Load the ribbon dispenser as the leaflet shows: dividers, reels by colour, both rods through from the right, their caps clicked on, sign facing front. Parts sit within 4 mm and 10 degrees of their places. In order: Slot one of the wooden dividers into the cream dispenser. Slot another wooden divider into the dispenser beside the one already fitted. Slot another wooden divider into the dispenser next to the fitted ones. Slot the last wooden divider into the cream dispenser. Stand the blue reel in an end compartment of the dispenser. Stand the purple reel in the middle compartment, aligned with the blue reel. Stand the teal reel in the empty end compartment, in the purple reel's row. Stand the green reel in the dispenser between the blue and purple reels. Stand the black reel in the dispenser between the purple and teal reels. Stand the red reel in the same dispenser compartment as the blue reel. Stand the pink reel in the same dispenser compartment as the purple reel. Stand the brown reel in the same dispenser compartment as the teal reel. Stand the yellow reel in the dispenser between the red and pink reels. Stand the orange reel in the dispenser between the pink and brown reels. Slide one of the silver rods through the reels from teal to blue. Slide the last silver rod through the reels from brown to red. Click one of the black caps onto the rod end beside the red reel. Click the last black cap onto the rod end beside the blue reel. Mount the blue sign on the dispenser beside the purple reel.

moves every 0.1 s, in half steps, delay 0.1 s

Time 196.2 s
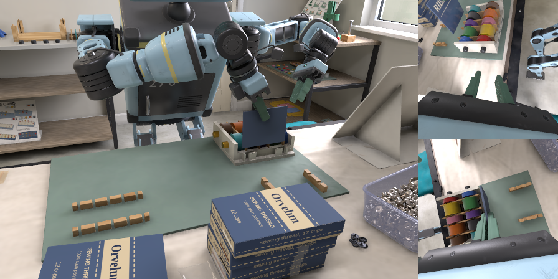C526 R539583448545588514530499405003e439556442 L572593508456574450469540586032e596549613

R509518511500494500500
R501514507
R499508504
hold
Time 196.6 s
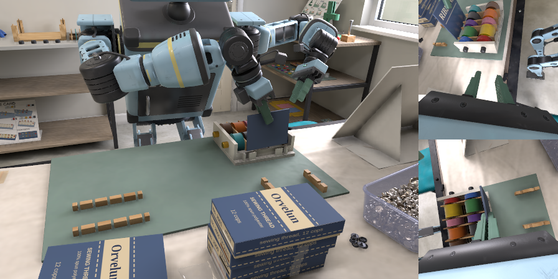C526 R541586451545588515534499406003e442559443 L572593508456574449469540586032e596549613

hold
hold
R500506500501500499500
R499512501
R499512504501500499500
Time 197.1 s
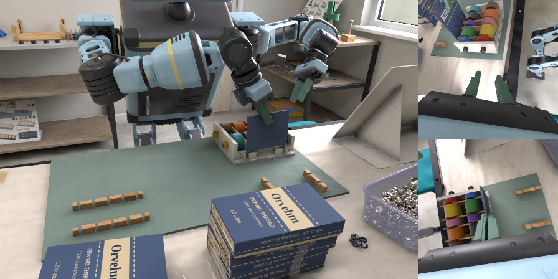C526 R541588451546587516534500406003e441560443 L572593508456574449469540586032e596549613

R497506508
R496508504
R497510500500500503500
R499506499500500506500
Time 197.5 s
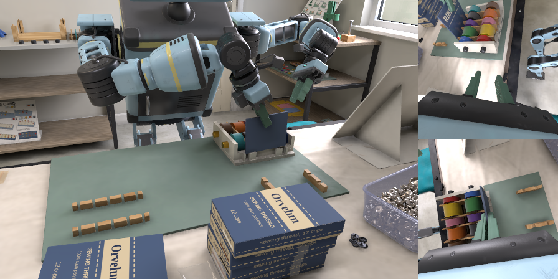C526 R540589451545588516534500406003e440560443 L572593508456574449469540586032e596549613

R503504500499500507500
R504504501497500506500
R504504501497500506500
R503502500
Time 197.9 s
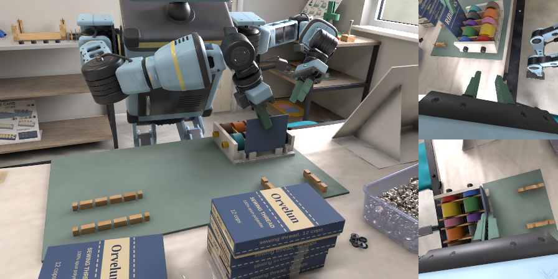C526 R541590451542590514534499406003e442559443 L572593508456574449469540586032e596549613

hold
hold
R500508500
R500514500
R500518500
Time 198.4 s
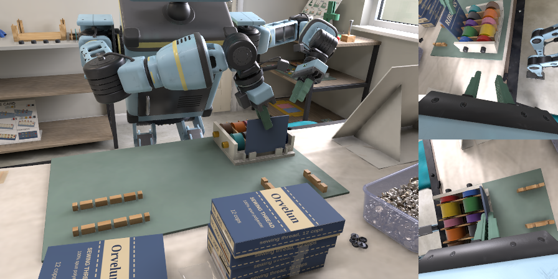C526 R541591451541590514534500406003e443559444 L572592508456574449469540586032e596549613

R500516500
R500512500
hold
hold
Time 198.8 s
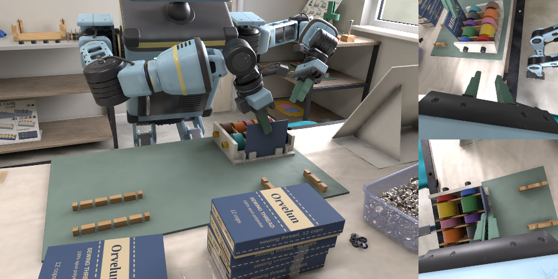C526 R541593451541590514534499406003e443561444 L572592508456574449469540586032e596549613

R500504497500500500515
hold
R500504500
hold
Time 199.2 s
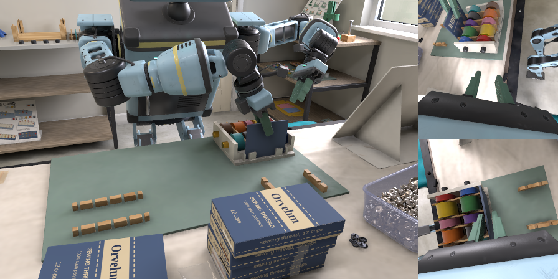C526 R541594451541590514534499406018e443561444 L572593508456574449469540586032e596549613

R500498500
R497488497
R492474497
R480458494
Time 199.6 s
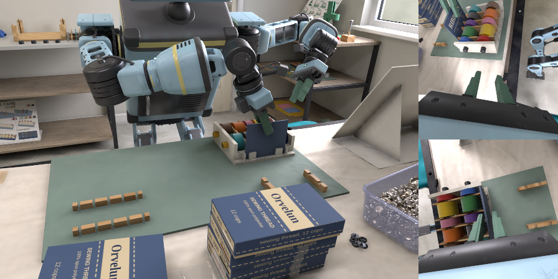C526 R540591451541590514534499406018e442560443 L572593508456574449469540586032e596549613

R467446493500500500522
R449456492
R432474495
R412484495
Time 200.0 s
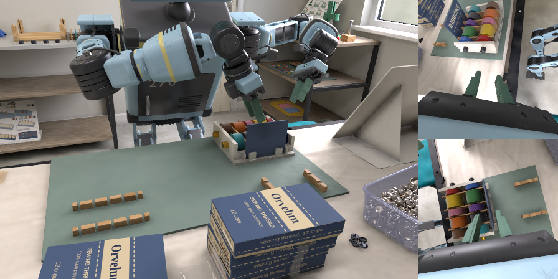C526 R532583449541590514534499406040e437556441 L572593508456574449469540586032e596549613

R398490495
R393490495e398502489
R394490493e400500496
R401492495e407500503
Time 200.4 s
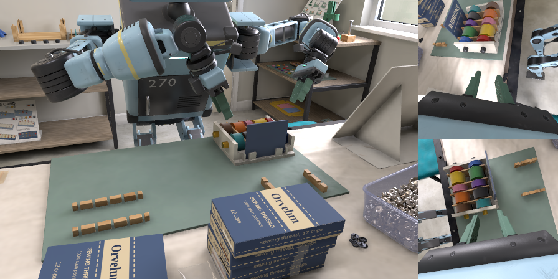C526 R510581448541590514534499406040e417557438 L572593508456574449469540586032e595549613

R411494496e417502507
R435496497e442504507
R460498497
R483498497
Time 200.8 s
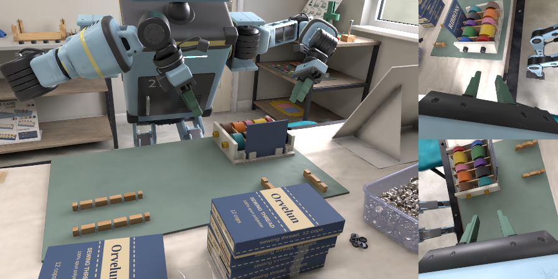C526 R493579447541590514534499406040e398558439 L572592508456574449469540586032e595549613

hold
hold
hold
hold
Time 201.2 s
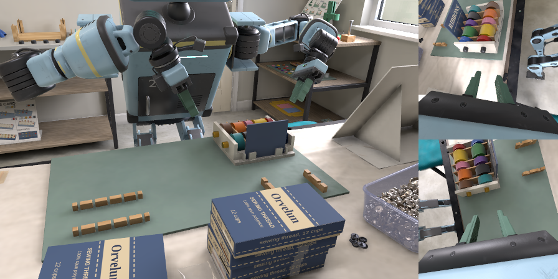C526 R492579447541590514534499406040e398558439 L572592508456574449469540586032e595549613

hold
hold
hold
hold
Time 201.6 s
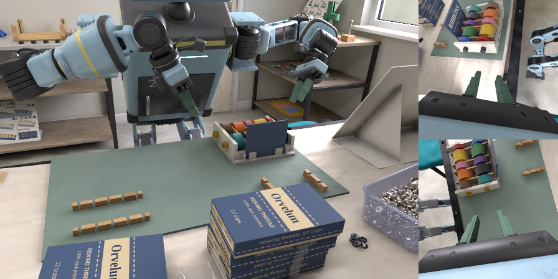C526 R492579447541590514534499406040e398558439 L572593508456574449469540586032e596549613

done
